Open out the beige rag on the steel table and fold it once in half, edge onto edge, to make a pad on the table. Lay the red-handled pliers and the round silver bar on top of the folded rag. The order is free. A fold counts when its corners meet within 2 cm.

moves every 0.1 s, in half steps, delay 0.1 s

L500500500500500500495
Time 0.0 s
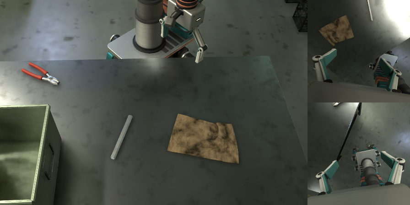C553 R445703538500600500432500573144e393647604 L532695448500600500432500573144e479661506

L507510494500498500500
L519526486500494500482
L537552472500486500500
L557578458500480500487
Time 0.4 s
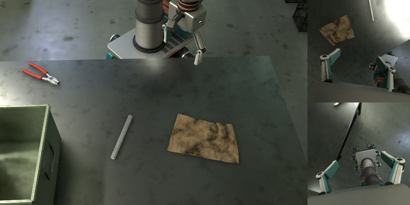C553 R445703538500600500432500573144e393647604 L534698446500600500430500572126e479662504

L571596446500474500500
L579606443500472500485
L579610441500472500500e561596432
L582610440498472499485e567594439
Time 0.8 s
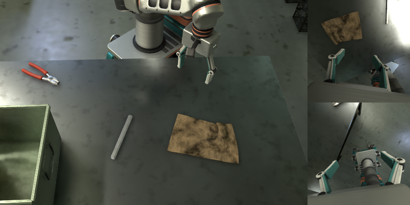C553 R445703538500600500432500573144e393647604 L546715437500600501420499560099e487677492

L580610439498470499500
L582612440498470499486e582600451
L580612439498470499500e585596459
L580610439496472499492e593596466
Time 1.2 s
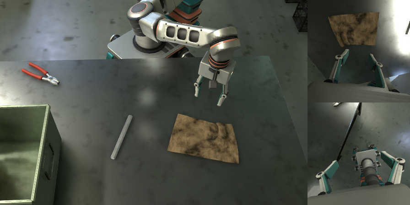C553 R445703538500600500432500573144e393647604 L559733427500600501411499546072e500694481

L571602446496474500500e591598476
L558590456496478500500
L540576471497484501500
L519564484
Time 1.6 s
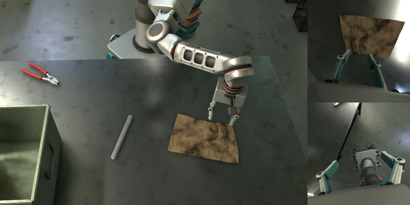C553 R445704538500600500432500573144e393647604 L574753417500600501404500530064e517710476

L507544494498498499500
L501524498
hold
hold
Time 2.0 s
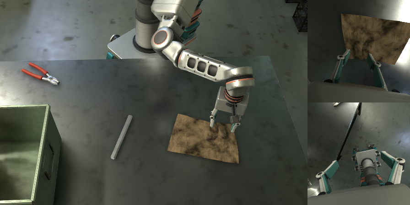C553 R445703538500600500432500573144e393647604 L575761416500600501404500528064e522719477

L500500500
hold
L500502500
L500510500
L500518500
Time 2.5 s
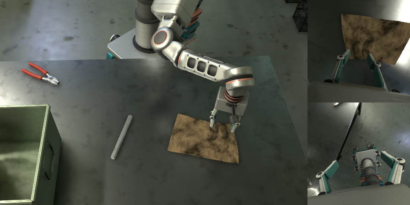C553 R445703538500600500432500573144e393647604 L575761416500600500404500528064e522719477

L501526498
L501528498
L501526498
L502522501
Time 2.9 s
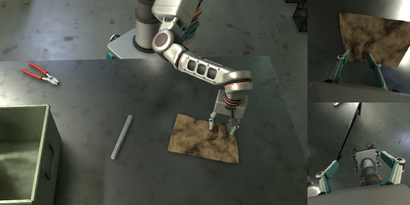C553 R445703538500600500432500573144e393647604 L575765415500600500404500528064e523722478

L502514501
L500508500
hold
hold
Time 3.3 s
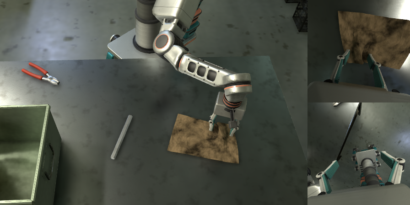C553 R445703538500600500432500573144e393647604 L575768415500600500404500528064e524725479

hold
hold
L500502500
L500508500
L500512500
L500500500
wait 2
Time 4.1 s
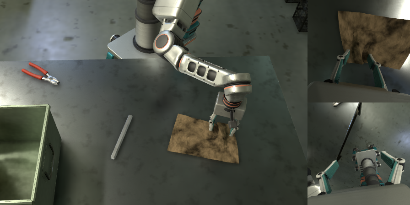C553 R445703538500600500432500573144e393647604 L575768415500600500404500528064e524725479

hold
hold
hold
L507506498499500502517
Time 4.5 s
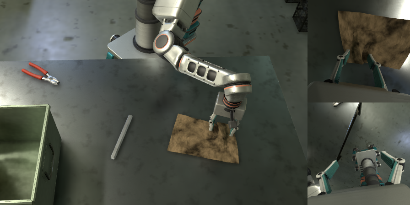C553 R445703538500600500432500573144e393647604 L575768415500600500404500528064e524725479

L514512497499500502533
L519516495
L520518493500500500540
L518514492500500500527
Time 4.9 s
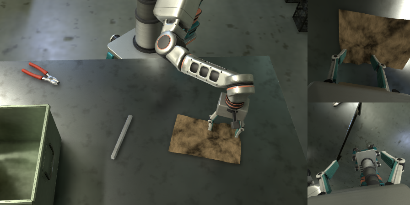C553 R445703538500600500432500573144e393647604 L578769415500600500404500528100e526725478

L519506495
L514504497
hold
hold
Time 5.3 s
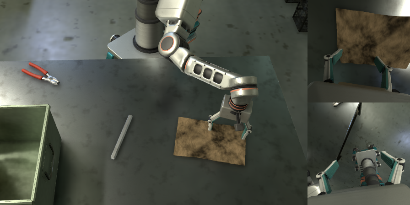C553 R445703538500600500432500573144e393647604 L581770414500600500404500528114e529726478

hold
L500484500
L496462500500500500491
L465442497
L427436495500500500486
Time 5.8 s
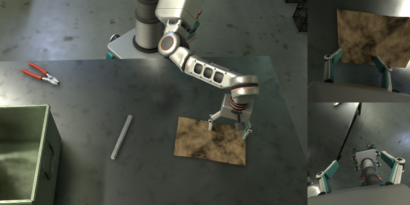C553 R445703538500600500432500573144e393647604 L581768414500600500404500528114e529724477

L389452493
L367474493500500500491e411472525
L355490492e409480533
L351494490500500500492
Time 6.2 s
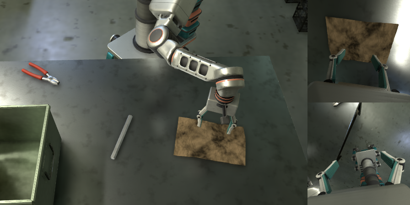C553 R445703538500600500432500573144e394647604 L564759413500600499404500528090e516718479

L351494490
L351496490502502501492
L351496490
L350496492502502501492
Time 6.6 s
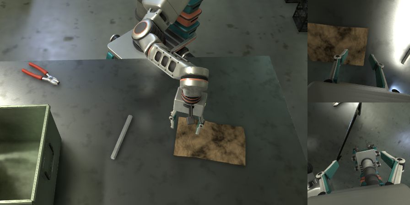C553 R445703538500600500432500573144e393647604 L537758411500600500404500528074e503716485

L350494492
L353494491499500502492
L351494490
L355496492499500502494
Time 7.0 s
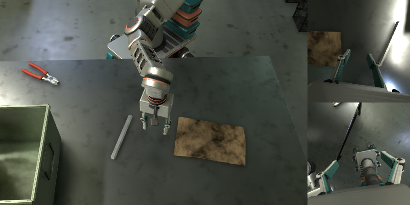C553 R445703538500600500432500573144e393647604 L510756410501600500404501528057e497715489

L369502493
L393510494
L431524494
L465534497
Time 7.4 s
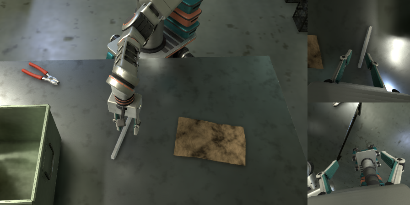C553 R445703538500600500432500573144e393647604 L486757408501600501404501528051e495712489

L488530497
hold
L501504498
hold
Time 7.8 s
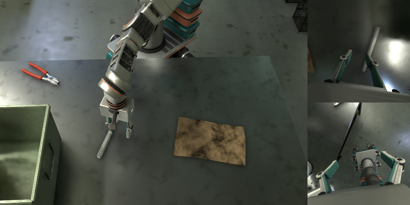C553 R445703538500600500432500573144e393647604 L481761408500600500404500528051e495713489

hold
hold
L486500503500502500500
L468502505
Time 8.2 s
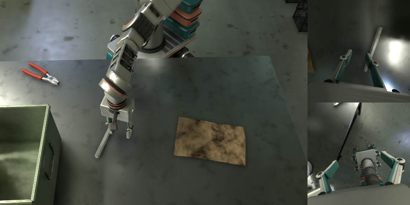C553 R445703538500600500432500573144e393647604 L481762408500600500404500528051e495713489

L442502509500504500500
L431504511500504500500
L438510510
L457520506497502501500
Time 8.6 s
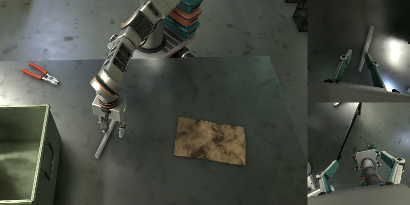C553 R445703538500600500432500573144e393647604 L472762409500600501405500530051e494710489

L480530503
L491532501
L498522499
hold
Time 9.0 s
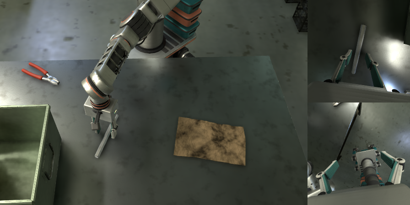C553 R445703538500600500432500573144e393647604 L467766410500600500405500531051e493710490

hold
L500500500500500500460
L500500500500500500460
L500500500500500500460
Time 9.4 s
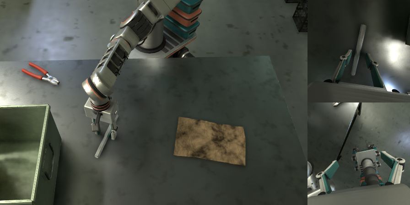C553 R445703538500600500432500573144e393647604 L467768410500600500405500531051e493711490

L500500500500500500460
hold
L500500500
hold
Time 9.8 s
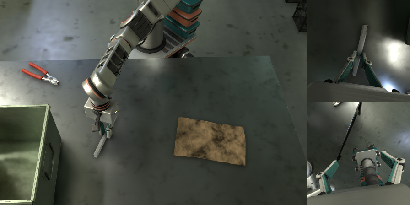C553 R445703538500600500432500573144e393647604 L467768410500600500405500531016e493711490

hold
L500478500
L506456500
L532432500
L568428501500498500500
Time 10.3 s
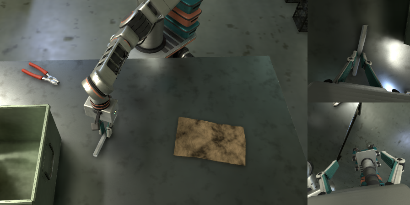C553 R445703538500600500432500573144e393647604 L467764410500600499405500531016e493710490

L607448502503494499500
L633474501503492499500
L650494501503492499500
L655500501501492498500e514514493
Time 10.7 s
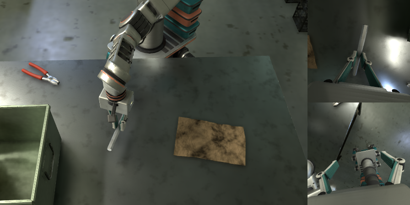C553 R445703538500600500432500573144e393647604 L483755410499600499404499529016e493712491

L656500502501492496500e511494489
L656500502501494496500e516486481
L656500502503494497500
L658502503503492497500
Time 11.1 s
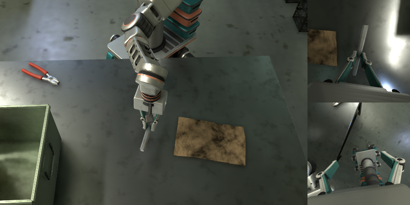C553 R445703538500600500432500573144e393647604 L511754410499600499403499524016e495713490

L656500502501492498500
L654500503501492498500
L652498502501494498500
L650500501501492498500
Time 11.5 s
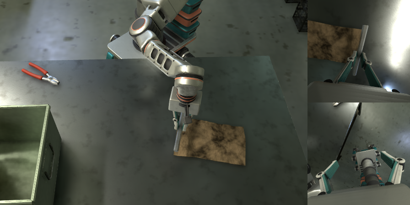C553 R445703538500600500432500573144e393647604 L539755411499600500402499520016e503712483

L637502501
L618508502498494499500
L581520502
L545532501
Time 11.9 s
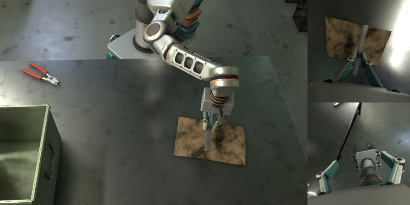C553 R445703538500600500432500573144e393647604 L564755411499600501401499516016e516711476

L517526500
hold
hold
hold
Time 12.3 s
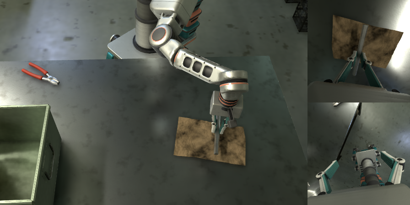C553 R445703538500600500432500573144e393647604 L570760411500600500401500515016e520715476

L500500500
L500502500
L500510500
L499518502500498500500
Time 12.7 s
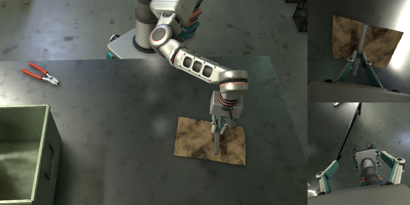C553 R445703538500600500432500573144e393647604 L570760411500600500401500515016e520715476

L499524502
L499526502
L499526502
L499526502500500500515
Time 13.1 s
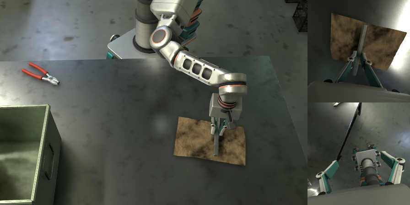C553 R445703538500600500432500573144e393647604 L570764411500600500401500514016e521718477

hold
L500508500
hold
L500500500
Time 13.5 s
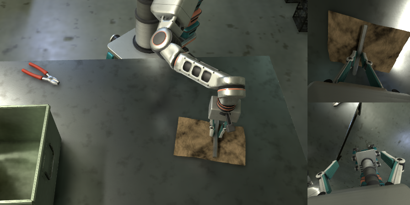C553 R445703538500600500432500573144e393647604 L570767411500600500401500514029e521721478

hold
hold
hold
L500482500
L494464500500500500503
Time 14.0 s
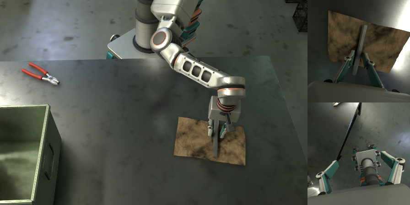C553 R445703538500600500432500573144e393647604 L570767411500600500401500514031e521721478

L464450499
L426450497502500501506
L393462494
L376478492501500498503
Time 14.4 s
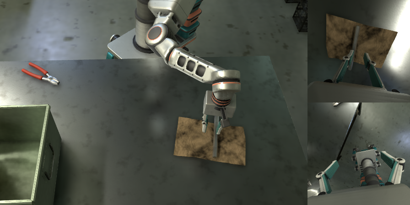C553 R445703538500600500432500573144e393647604 L562758411500600500401500514038e517715477

L380496493
L399508494500500500500
L435524496
L468534498
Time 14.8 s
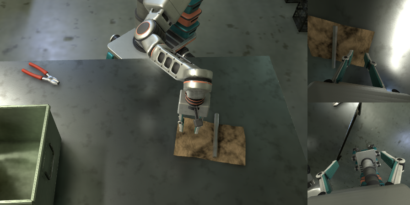C553 R445703538500600500432500573144e394647604 L542758410501600500401501514041e507715482

L491528501
hold
L500502500
hold
hold
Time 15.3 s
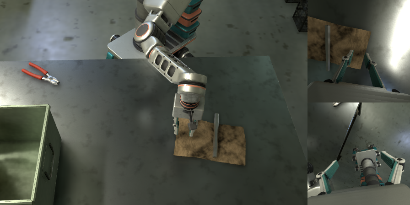C553 R445703538500600500432500573144e393647604 L539762410500600500401500514041e506719484

L502510501
L504516501
L504524501
L504526501
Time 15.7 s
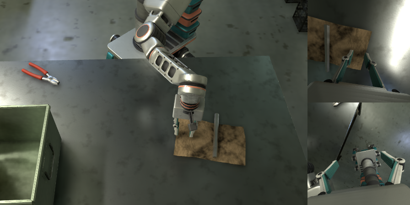C553 R445703538500600500432500573144e393647604 L539764410500600500401500514041e507720484

L501524503
L501522503
L502514501
hold
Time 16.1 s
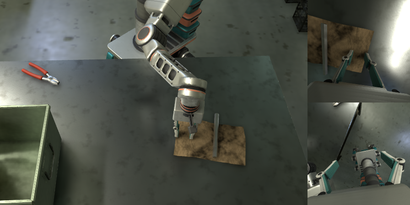C553 R445703538500600500432500573144e393647604 L540768410500600500401500514041e508723485

hold
L500506500500500500500
hold
L502506501500500500490
L504506500
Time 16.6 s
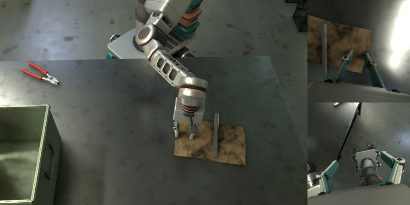C553 R445703538500600500432500573144e393647604 L540768410500600500401500514041e508723485

L509506499500500500490
L513506499500500500490
L516508498501500498490
L516508498501500498490
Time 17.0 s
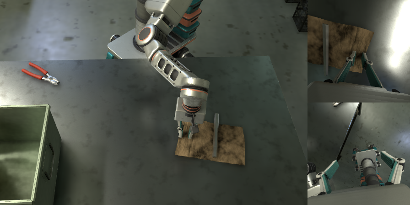C553 R445703538500600500432500573144e393647604 L541768410499600500401499514020e509723485

L516508498501500498490
L515508500500500500493
L515508500500500500494
L511508500500500500495
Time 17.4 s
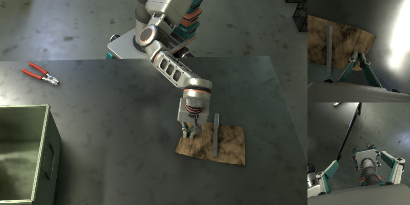C553 R445703538500600500432500573144e393647604 L544768410500600500401500514009e510723484

L506508500502500501495
hold
L500508500
hold
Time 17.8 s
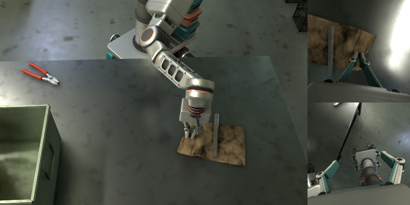C553 R445703538500600500432500573144e393647604 L545768410500600500401500514006e511723484

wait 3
L504488500
L512464498499500497500
L526438495
L539424494
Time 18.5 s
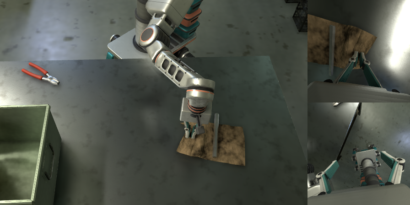C553 R445704538500600500432500573144e393647604 L546766409500600500401500514007e511722483

L557426492
L571440489
L583462486
L591482487
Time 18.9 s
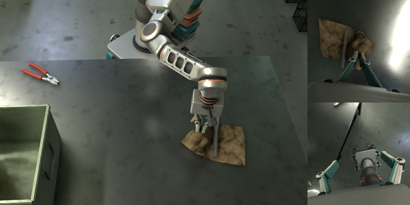C553 R445703538500600500432500573144e393647604 L555753408500600500401501514007e513712478

L594508486
L588528485
L569544489
L552550493
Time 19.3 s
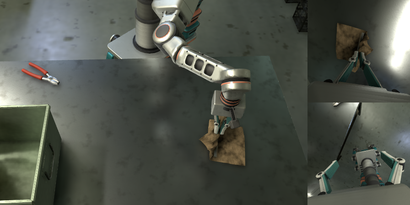C553 R445703538500600500432500573144e393647604 L571753405500600500401500514007e525710472

L534552496
L523548496
L514546497
L512540498
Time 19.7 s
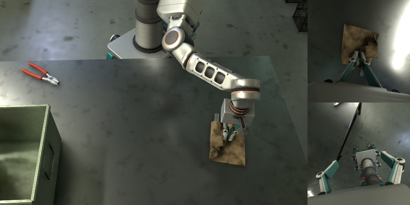C553 R445703538500600500432500573144e393647604 L579762404500600500401500514007e533715472

L507526498
hold
hold
L500500500
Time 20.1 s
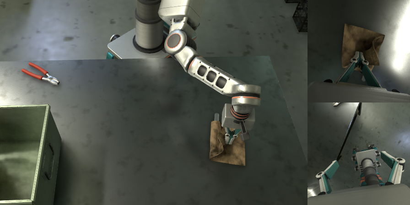C553 R445703538500600500432500573144e393647604 L581767404501600500401501514000e535718473

hold
hold
hold
L502486501
